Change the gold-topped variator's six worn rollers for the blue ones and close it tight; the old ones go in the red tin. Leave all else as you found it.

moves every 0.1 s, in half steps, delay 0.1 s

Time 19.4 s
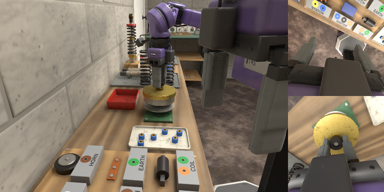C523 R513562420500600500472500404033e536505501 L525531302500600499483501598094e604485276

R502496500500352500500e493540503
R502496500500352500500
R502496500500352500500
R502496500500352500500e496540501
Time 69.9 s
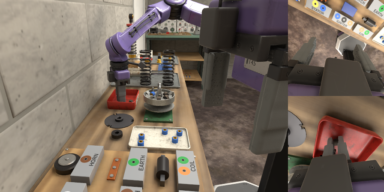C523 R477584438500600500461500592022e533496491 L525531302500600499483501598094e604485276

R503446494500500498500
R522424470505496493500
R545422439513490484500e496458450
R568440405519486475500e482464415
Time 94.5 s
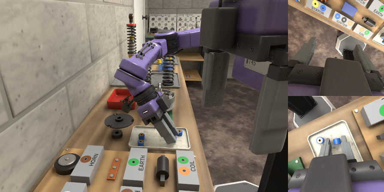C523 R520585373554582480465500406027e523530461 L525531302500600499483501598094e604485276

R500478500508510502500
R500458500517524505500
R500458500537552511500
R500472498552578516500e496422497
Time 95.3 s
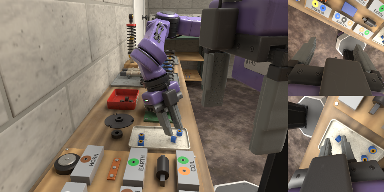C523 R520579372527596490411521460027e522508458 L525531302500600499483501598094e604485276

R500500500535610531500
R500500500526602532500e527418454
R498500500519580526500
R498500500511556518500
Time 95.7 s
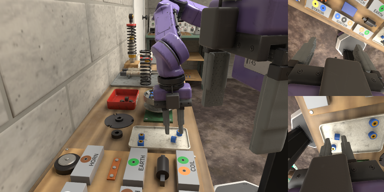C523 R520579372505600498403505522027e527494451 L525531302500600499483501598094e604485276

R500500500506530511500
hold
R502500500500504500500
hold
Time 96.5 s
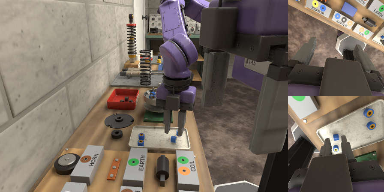C523 R520580372500600500406500535027e528491448 L525531302500600499483501598094e604485276

R498524498
R498518500
R500512500
hold
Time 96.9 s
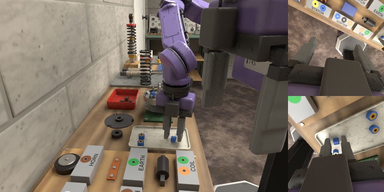C523 R520584372500600500406500535027e528493447 L525531302500600499483501598094e604485276

hold
hold
R500500500500500500482
hold
hold
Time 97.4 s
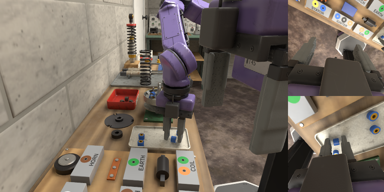C523 R520584371500600500406500535013e528493447 L525531302500600499483501598094e604485276

hold
R500496502
R499476506e502492513
R497452516500498502500e505478527
R492436551501492506500e509462559
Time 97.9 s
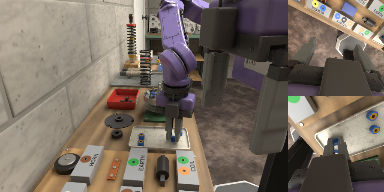C523 R520582372500600500406500535013e528492449 L525531302500600499483500598094e604485276

R485430589502486513500e515450591
R479432618503480515500e522450616
R476434630505478517500e530458628
R476436634507476518500e537468632
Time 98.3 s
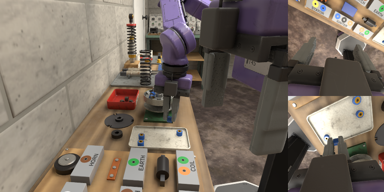C523 R517571387493600500404493527013e531483467 L525531302500600500483500598094e604485276

R477442630507478518500e544478629
R481474608507482514500e535496603
R486508581506486509500
R493530546
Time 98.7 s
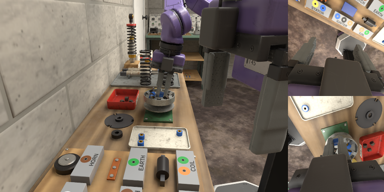C523 R513563409483598501402483514013e537482486 L525531302500600499483500598094e604485276

R496532520
R499522504
hold
R500502502500500502500
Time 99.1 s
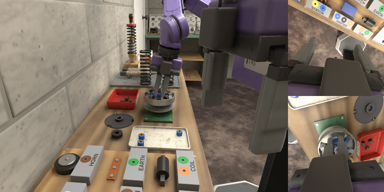C523 R513568411482598502402482512013e537483487 L525531302500600499483500598094e604485276

R500500502
hold
hold
R500504500
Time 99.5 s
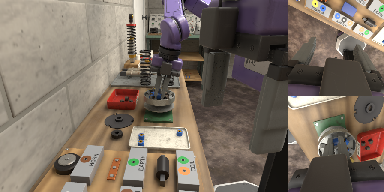C523 R513568411481598502403481512013e537483487 L525531302500600499483501598094e604485276

R500508500
R502508500
R502506498
R504504499
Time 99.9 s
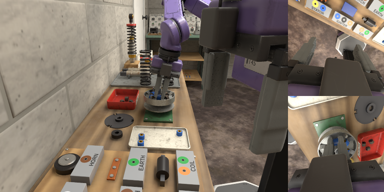C523 R513569411481598502403481512013e537484487 L525531302500600499483501598094e604485276

R504504499500500498500
R502504500498500489500
R500504502498500479500
R498504502496500471500
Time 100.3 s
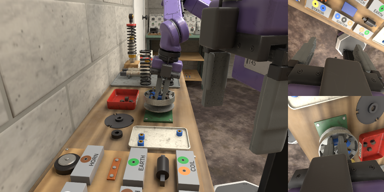C523 R513570411488599501401488512013e536485487 L525531302500600499483501598094e604485276

R496504501496500471500
R498502502498500479500
hold
hold
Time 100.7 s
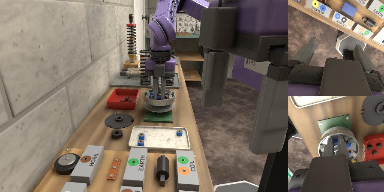C523 R513570412500600500401500512013e535488488 L525531302500600499483501598094e604485276

R500500500500500500500
hold
R498500500500500500510
R500500502500500500505
hold
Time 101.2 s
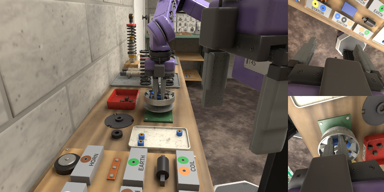C523 R513570412500600500401500512023e535488488 L525531302500600499483501598094e604485276

hold
R500496500e499506504
R500476500
R500452500500506500500
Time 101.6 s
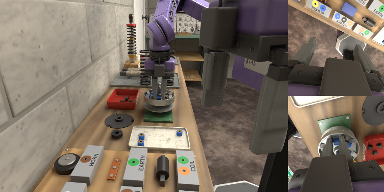C523 R513570412500600500401500512018e535488488 L525531302500600499483501598094e604485276

R504428501500530500500
R508422502500558500500
R512438502500586500500e535446499
R513460505500602500500e534450494
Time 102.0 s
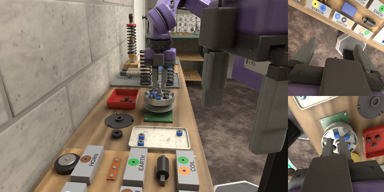C523 R513558412500600500405500533018e540480489 L525531302500600499483501598094e604485276

R515482505500610498500e531454490
R515494505500614500500e532452484
R515500505500614500500e532452480
R515500505500614500500e535454478
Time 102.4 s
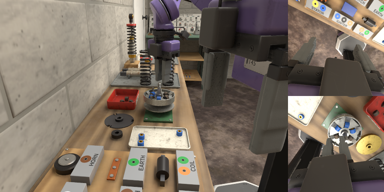C523 R516555413500600500445500584018e546472486 L525531302500600499483501598094e604485276

R513500507500614500500e538454475
R515502505500614500500e538454473
R515506505500612500500
R513514505500608500500
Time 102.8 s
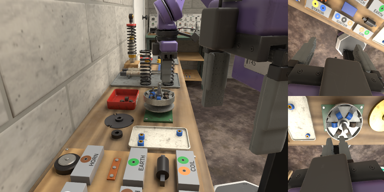C523 R519555414500600500519500598018e552464481 L525531302500600499483501598094e604485276

R511534504500588500500
R507550504498564500500e503488464
R504552503498536500500e491502476
R502540502e487506485
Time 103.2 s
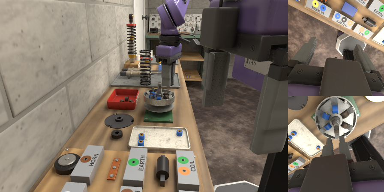C523 R520561414500600500557500582018e554460475 L525531302500600499483501598094e604485276

R502522502500504500500e491504492
hold
hold
hold
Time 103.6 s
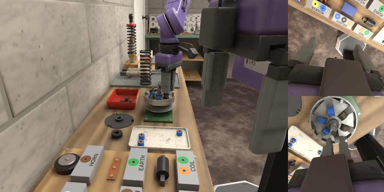C523 R520565415500600500560500580018e553460474 L525531302500600499483501598094e604485276

hold
R500512500
R500522500500498500500
R500528500
R498524502
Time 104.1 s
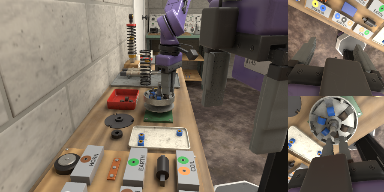C523 R520567414500600500560500580018e552461473 L525531302500600499483501598094e604485276

R498518502
R497512504
hold
hold
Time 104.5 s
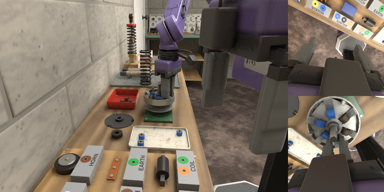C523 R520571415500600500559500581018e551462472 L525531302500600499483501598094e604485276

hold
R500500500500500500490
hold
hold
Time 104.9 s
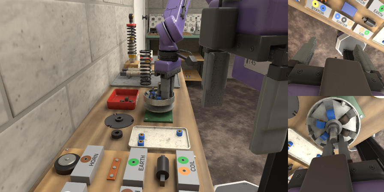C523 R520571415500600500559500580013e551462472 L525531302500600499483501598094e604485276

hold
R500494500
R500470500500500500504
R500438502e527488528
R495400505e543482543
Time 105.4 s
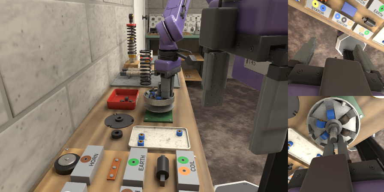C523 R520566415500600500559500581013e553461473 L525531302500600499483500598094e604485276

R485382513e546484548
R454416536e524500545
R423474562e490520543
R396530584500502498500e462540537
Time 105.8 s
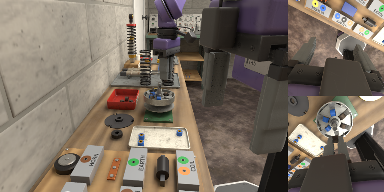C523 R515551418500600500559501581013e557460482 L525531302500600499483500598094e604485276

R387560590e451548531
R386574592e446556526
R388576592502502502500e444560524
R389578590e445564520
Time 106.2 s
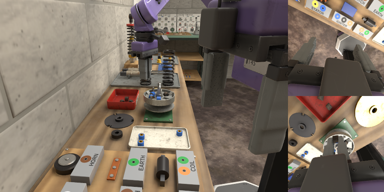C523 R496561433501600499560500580013e548470487 L525531302500600499483501598094e604485276

R393580587e446568514
R415588571e452566507
R441592550e457558500
R469576524e468542496
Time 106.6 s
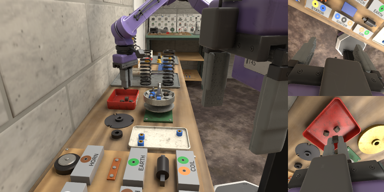C523 R480575447501600500561500580013e539481488 L525531302500600499483501598094e604485276

R488554510
R498530502
hold
hold
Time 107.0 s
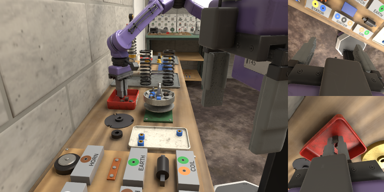C523 R477584449500600500561500580013e537484488 L525531302500600499483501598094e604485276

hold
hold
hold
R500500500500500500510
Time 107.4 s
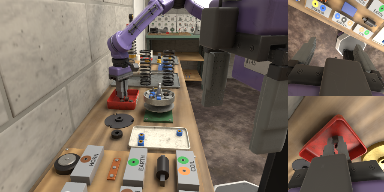C523 R477584449500600500560500580013e537484488 L525531302500600499483501598094e604485276

R500500500500500500509
hold
R500496500
R500472500
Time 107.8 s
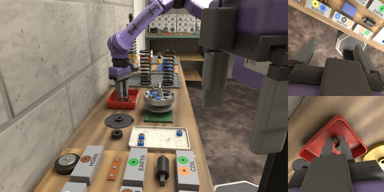C523 R477584449500600500560500580022e537484488 L525531302500600499483501598094e604485276

R500442498
R503404494500498500500e531462508
R511382484501494496500e534456503
R536396452505478487500e520462482
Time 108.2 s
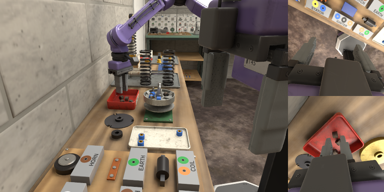C523 R477571448500600500560500580022e541479489 L525531302500600499483501598094e604485276

R561428418509462475500e497472451
R581468390511450465500e477488428
R589492377510444461505e466502414
R594506372506444458500e461516407
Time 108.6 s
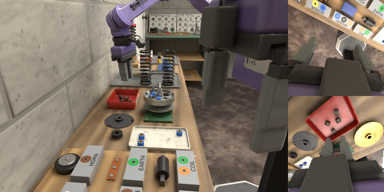C523 R489562432516598507536487592024e539475479 L525531302500600499483501598094e604485276

R596510372503444456500e462524403
R596510374499444455500e462534401
R596510374495446454500e465542397
R596510372491448453500e471548397
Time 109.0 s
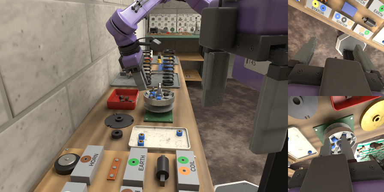C523 R504563413534592516504481598027e533480462 L525531302500600499483501598094e604485276

R594512374489450451500e476558393
R594514376487452451500e481570390
R588524383487456453500e488580394
R566548411489468465500
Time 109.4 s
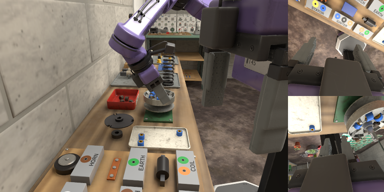C523 R522566389556579525467493594027e529491443 L525531302500600499483501598094e604485276

R541570445492480478500
R519570477
R507552493
R502528500
